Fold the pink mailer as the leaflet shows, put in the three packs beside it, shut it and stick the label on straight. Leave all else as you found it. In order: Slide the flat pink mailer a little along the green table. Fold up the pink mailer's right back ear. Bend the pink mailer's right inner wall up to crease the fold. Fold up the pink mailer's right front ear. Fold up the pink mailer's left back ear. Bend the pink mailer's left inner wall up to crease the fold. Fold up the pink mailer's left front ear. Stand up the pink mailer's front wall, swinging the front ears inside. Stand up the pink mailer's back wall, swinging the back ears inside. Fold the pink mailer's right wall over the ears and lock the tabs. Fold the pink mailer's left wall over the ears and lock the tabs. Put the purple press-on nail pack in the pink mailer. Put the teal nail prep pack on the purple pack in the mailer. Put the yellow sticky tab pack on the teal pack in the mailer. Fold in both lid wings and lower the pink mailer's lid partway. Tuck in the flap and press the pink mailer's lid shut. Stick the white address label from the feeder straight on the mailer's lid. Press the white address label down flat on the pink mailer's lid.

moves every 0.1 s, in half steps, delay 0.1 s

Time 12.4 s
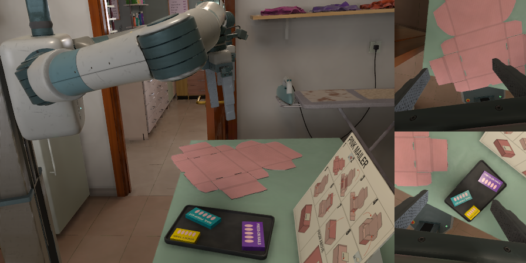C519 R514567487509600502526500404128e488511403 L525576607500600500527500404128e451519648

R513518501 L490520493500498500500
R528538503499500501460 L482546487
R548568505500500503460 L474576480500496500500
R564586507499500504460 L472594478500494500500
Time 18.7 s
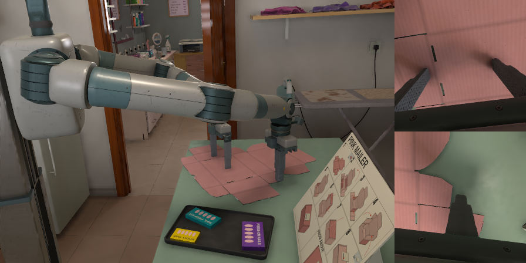C519 R566645528500600500536500407000e506554470 L516649582500600500536500407128e455560637

hold
R500498497
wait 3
R500512500
R499524501
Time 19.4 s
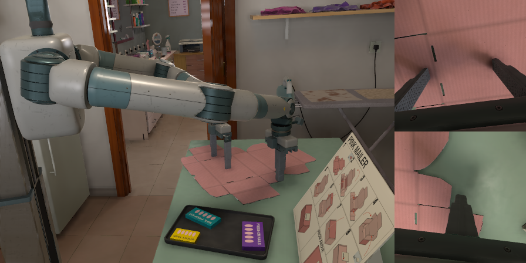C519 R566645527500600500536500407000e507554470 L516649582500600500536500407128e455560637

R497530506
R494524509
R492514514
R490504518
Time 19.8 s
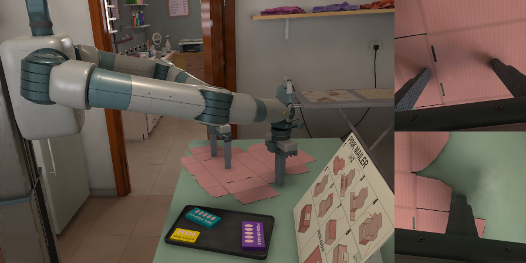C519 R566649528500600500536500407000e506557472 L516649582500600500536500407128e455560637

R493490516
R493478510
R494466509e504478501
R493458513
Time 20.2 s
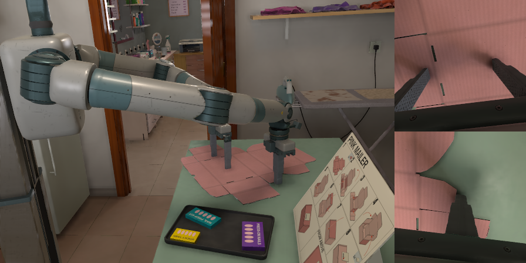C519 R565648530500600499536499407000e506557474 L516649582500600500536500407128e455560638

R492458517
R490458521
R487462524
R489468523
